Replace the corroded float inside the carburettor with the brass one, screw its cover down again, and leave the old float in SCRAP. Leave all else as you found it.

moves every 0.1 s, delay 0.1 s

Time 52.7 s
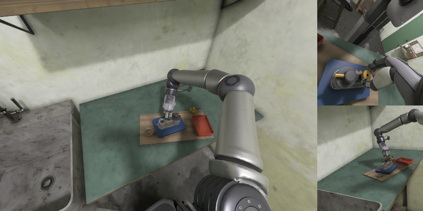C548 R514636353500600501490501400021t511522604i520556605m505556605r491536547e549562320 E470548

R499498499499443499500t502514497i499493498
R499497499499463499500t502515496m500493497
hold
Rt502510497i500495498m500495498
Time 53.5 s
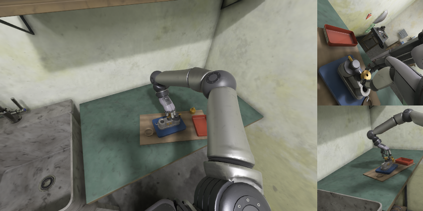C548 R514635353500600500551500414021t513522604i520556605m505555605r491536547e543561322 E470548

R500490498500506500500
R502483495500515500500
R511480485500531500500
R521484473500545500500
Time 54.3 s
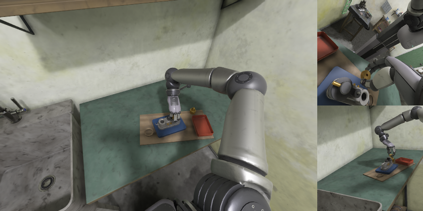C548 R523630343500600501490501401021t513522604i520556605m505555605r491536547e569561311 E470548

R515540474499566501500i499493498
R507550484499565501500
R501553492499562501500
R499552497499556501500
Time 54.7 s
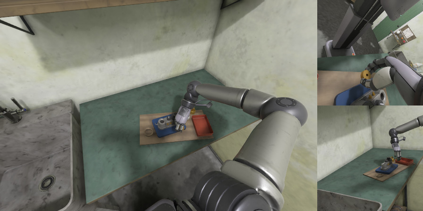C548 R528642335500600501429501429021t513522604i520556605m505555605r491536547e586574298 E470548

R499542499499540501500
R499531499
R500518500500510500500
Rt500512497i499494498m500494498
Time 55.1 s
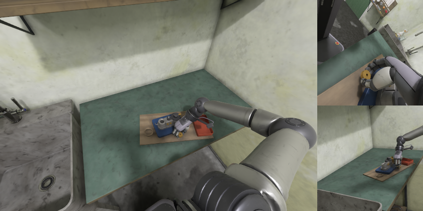C548 R528655335500600499407499464021t513522604i520556605m505555605r491536547e589580294 E470548

R500503500t500509498i499495499m500495499
hold
Rm500495498
hold
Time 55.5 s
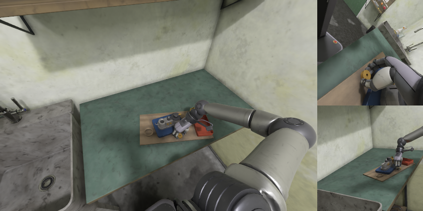C548 R528656335500600500406500466021t513522604i520556605m505555605r491536547e589580294 E470548

Rt500508499i499496499m500497499
Rt500503500i500499500m500499500
Rt500499500i500501500m500501501
Rt500498499i500502500m500502500
R499499500t500497500i500504500m500504500
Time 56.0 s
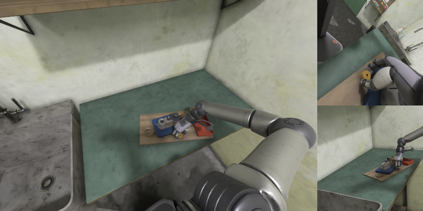C548 R528656335500600500406500466024t513520605i520557605m505556606r491536547e589580294 E470548

R499492499500503500500t500496500i500505500m500505500
R498481499500509500500t500494500i500507500m500509500r500499504
R498466499500525500500m500507500
R499454500500541500500r500499505
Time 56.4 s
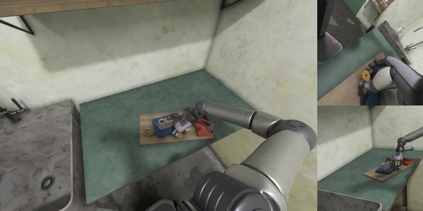C548 R528654335500600500405500470035t512515605i520563605m505563606r491535549e592584289 E470548

R500446503500555499500m500501500r500499504
R500444509500563499500r500499504
R497450522500566500500
R493461536501567500500
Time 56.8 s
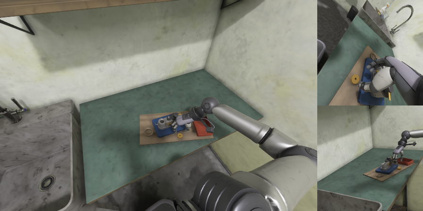C548 R528638336501600500403501523040t512513604i520565605m505566606r491534554e596592275 E470548

R489475548501567501500
R487487552501565501500
R488497546501555502500
R490504535502543502500
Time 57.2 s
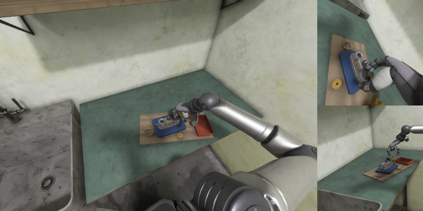C548 R526631349501600499439502579040t512513604i520565605m505566606r491534555e594586283 E470548

R494505522502528501500
hold
hold
hold
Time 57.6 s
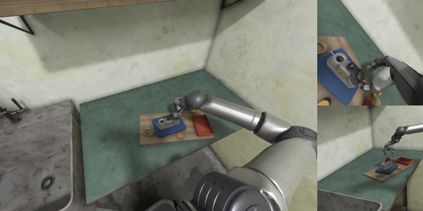C548 R524632356500600500466500594040t512513604i520565605m505566606r491534555e592581289 E470548

hold
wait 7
R498500500
hold
hold
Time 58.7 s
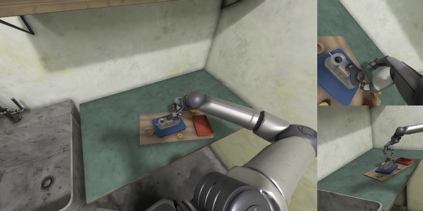C548 R524632357500600500467500594040t512513604i520565605m505566606r491534555e592581289 E470548

hold
hold
R499504499499500500500t500503500i500498500m500498499
R499508499t501508499i500496499m500495498r500500499
R498512499t500503500i500498500m500498500r500500501
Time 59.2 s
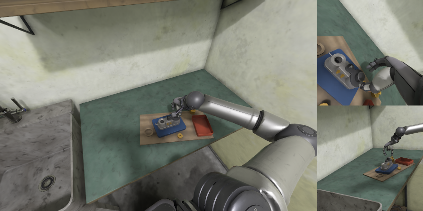C548 R524633357500600500467500594037t513515604i520564605m505565605r491534555e592581290 E470548

R499514500t500499500r500500501
R499514500
R499513500i500501500
R499509499
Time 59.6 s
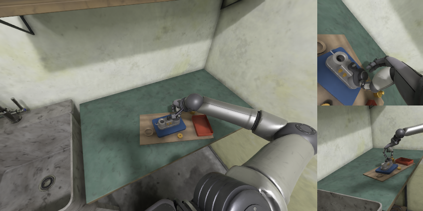C548 R523637357500600499467501594035t513516604i520563605m505563605r491534556e591581291 E470548

hold
hold
hold
hold
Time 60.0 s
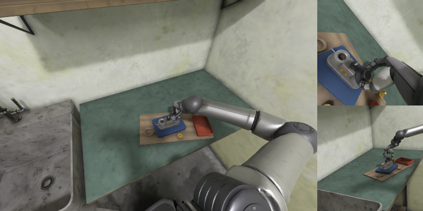C548 R523639357500600499467500594036t513515604i520564605m505563605r491534556e591580291 E470548

Rt500508500i500492500m500491500
Rt500502500i500499500m500498500
Rt500508499i500496499m500496499r500500498
Rt500504500i500495500m500494500r501500500
Rt500503500i500496500m500495500
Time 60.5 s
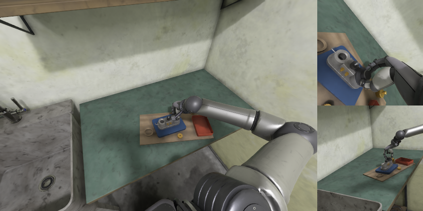C548 R523639357500600499467500594025t513521604i520559605m505559605r491534555e591580291 E470548

R499498500t500497500i500496500m500501500r500500501
R499494500t500505499i500499500m500498499
R499489500t501512497i499497499m500495498r500500498
R499482500i499496499m500494498
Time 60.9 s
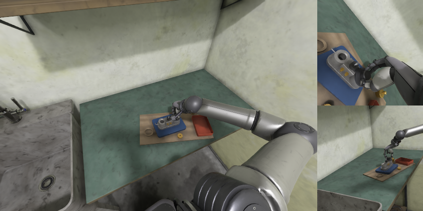C548 R523639357500600499467501594023t513521604i520556605m505556605r492534556e591580291 E470548

R499478501i499494498m500494498r500500497
R498473507i499493498m500493498
R498471518t501512497i499493498r500500498
R496476536t501514496i499493498m500492497r500500498
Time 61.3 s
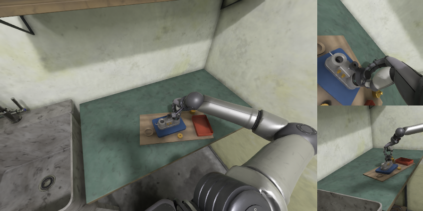C548 R523632358500600500467500594021t513522604i520556605m505555605r492534552e591580291 E470548

R495485553t501516496i499492498r500500498
R493493566r500500498
R493499571r500500498
R493512566r500500498
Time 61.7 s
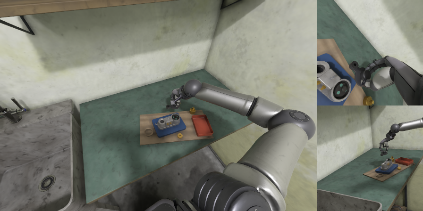C548 R522628373500600499466501594020t513523604i520556605m505555605r492534550e582570302 E470548

R494526556
R496545538
R498559521r500501499
R499563508
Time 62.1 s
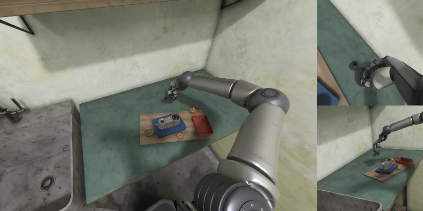C548 R521636389500600499466501594020t513523604i520556605m505555605r492534548e570567312 E470548

R500559501
R500546499
R500533498r500501499
hold
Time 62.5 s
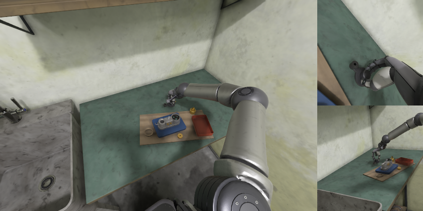C548 R521653391500600499467501594020t513523604i520556605m505555605r492535548e564572316 E470548

R500509498
hold
hold
hold
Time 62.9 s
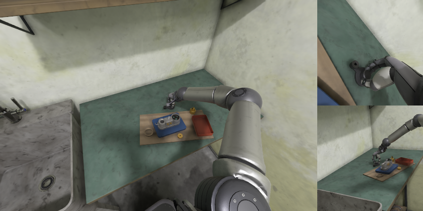C548 R521656391500600500467500594020t513523604i520556605m505555605r492536547e564572316 E470548

Rt501512497i499494498m500494498
Rt500504499i500498499m500498499
R500501499500499500500t500499500i500501500m500501500
R500500499t500498500i500502500m500502500
R500494499t500497500i500503500m500503500
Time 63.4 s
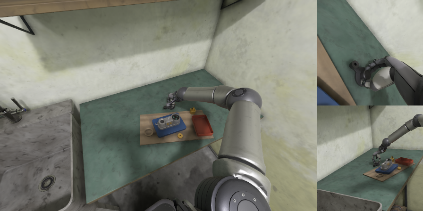C548 R521656391500600500466500594024t513521604i520557605m505557605r492536547e564572316 E470548

R500484499500500500500t500496500i500504500m500504500
R499468499t500495500i500505500m500506500r500499504
R499454498
R500444493r500500505e523485484
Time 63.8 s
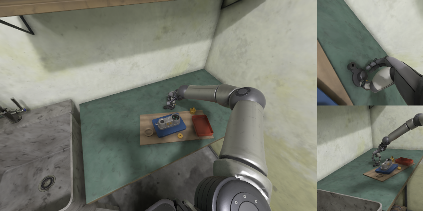C548 R521650391500600500466500594034t512516604i521562605m505562605r492535550e566570315 E470548

R501440485r500499505e528487480
R502449469e537497473
R504462453r500499503
R504478440
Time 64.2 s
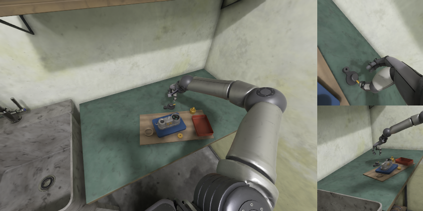C548 R521634384500600499466500594035t512515604i521563605m505563605r492534555e576567307 E470548

R505488434
R504495434
R504499439
R502504453
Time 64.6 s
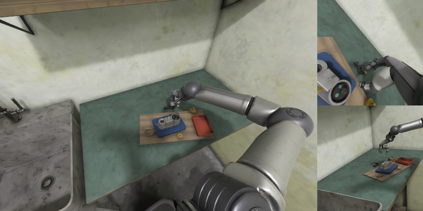C548 R523631365500600500466500594035t512515604i521563605m505563605r492534555e588577295 E470548

R501507468
R500507482
hold
hold
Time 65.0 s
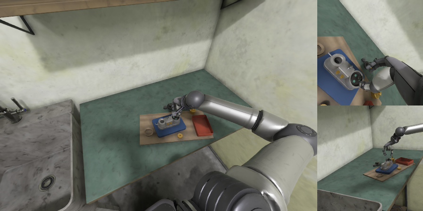C548 R523633357500600500466500594035t512515604i521563605m505563605r492534555e592582290 E470548

R499501498
hold
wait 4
R500505500t500505500i499496500m500495500
R500511500
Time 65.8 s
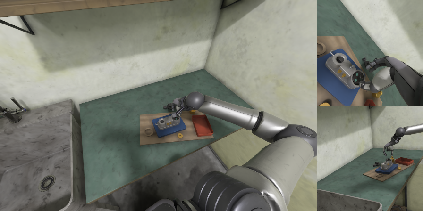C548 R523634357500600500466500594034t512516604i520562605m505562605r492534555e592582290 E470548

R501515500i500496500m500495500
R500516500t500504500i500496500m500496500
R500515500t500502500i500499500m500499500
R499514500t501508499i499497500m500496499r500500498
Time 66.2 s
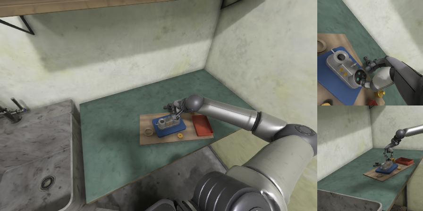C548 R524639357500600500466500594023t513521604i520557605m505557605r492534555e591582290 E470548

R499510500t500501500i500499500m500499500r499500500
Rt500507498i500496499m500496499r500500499
Rt499498500i501500500m500501500r500500501
hold
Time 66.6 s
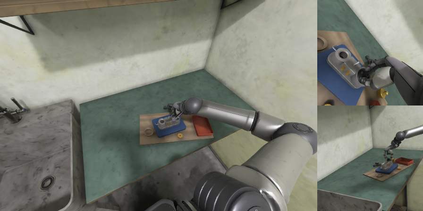C548 R524641357500600500466500594016t513526603i520555605m505554604r492534555e591581291 E470548

Rt500496501m500502501
hold
Rt500503500i500497500m500497500
Rt500504500i500496500m500495500
Rt500504500m500495500
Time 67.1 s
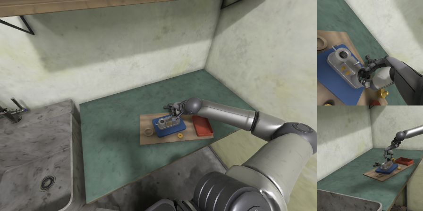C548 R524641357500600500466500594018t513524604i520555605m505554605r492534555e591581291 E470548

Rt500503500i500496500m500495500
Rt500503500i500496500
Rt500503500
R499498499t500501500i499500500
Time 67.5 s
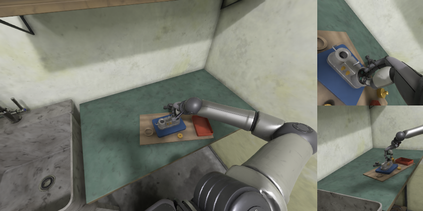C548 R524641357500600500466500594009t513528604i520550605m505549605r492534555e591581291 E470548

R499493499t500505498i499498499m500496498r500500499
R499485499t501509497i499496499m499495498r500500497
R499476499t501508498
R502469499
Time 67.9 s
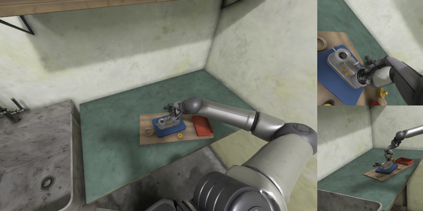C548 R524639357500600500466500594005t513530603i520549605m505547604r492534554e591582290 E470548

R516468497i499495498r500500498
R534471494t500507498m500496499r500500498
R553479491t500505498m501497499r500500498
R565488488i499496499r500500498
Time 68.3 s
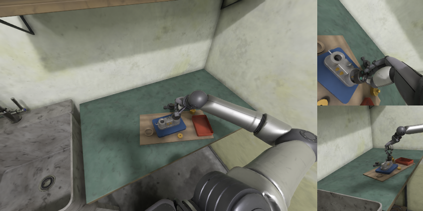C548 R529630356500600500466500594004t513531604i520549605m505546605r492534551e595588282 E470548

R572496487t500507498r500500498
R572503487t500509498i499495499r500501498
R564519489t500510497m499497499
R552536491i499494498r500501499
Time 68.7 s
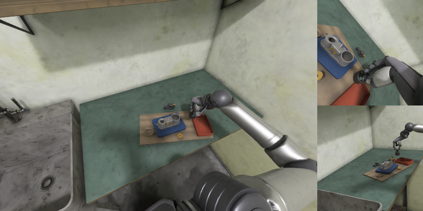C548 R550629353499600500466500594005t513531604i520549605m506547605r492534549e597598266 E470548

R533549494t500508497i499495498r500501499
R518552497t501506498e498510486
R507544499t501505498i499496498r500501499e498508493
R502532499m500497499
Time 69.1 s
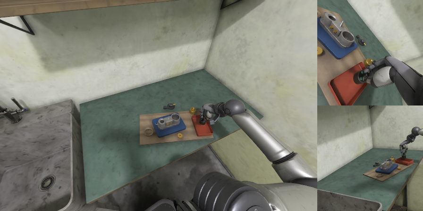C548 R561642351499600500466500594004t512531604i520549605m505546605r492535548e596601260 E470548

R499519499t501507498
Rt501509497i499495498
Rm500497498
R499501500t501509497i499494498m500496498
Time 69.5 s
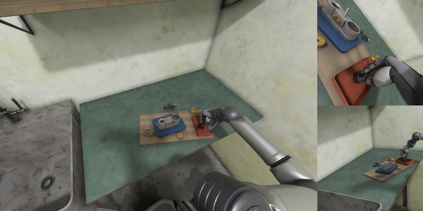C548 R561648351500600500466500594004t513531604i520549605m505546605r492536547e596602260 E470548

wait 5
R499500501
hold
hold
hold
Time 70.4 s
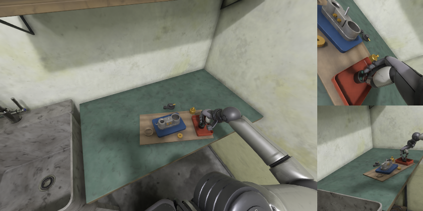C548 R561649351500600500466500594005t512530604i520549605m505546605r492536547e596602260 E470548

Rt500507498i499496499m500498499
Rt500502500i500499500m500499500
Rt500499500i500501500m500501500
R499499500t500498500i500502500m500502500
R499493500t500497500i500503500m500504500
R498485501t500496500i500504500m500505500
R495476511t500493500i500507500m500510500r500499504
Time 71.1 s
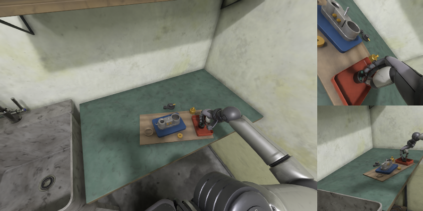C548 R561647351500600500466500594011t512527604i520552605m505550605r492536547e596601260 E470548

R492473523t500494500r500498505
R487478541i500504500r500498506
R483487554t500498500i500502500r500499504
R481495560r500500503
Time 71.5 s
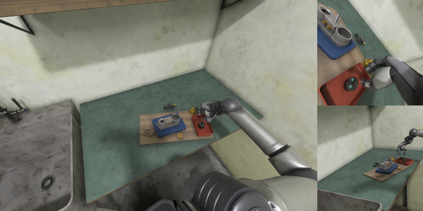C548 R558641361499600499466500594024t512521604i520558605m505558605r492534553e596596271 E470548

R482500558t500499500r500500502
R486504545501501499500
R491507531
Rm501501500
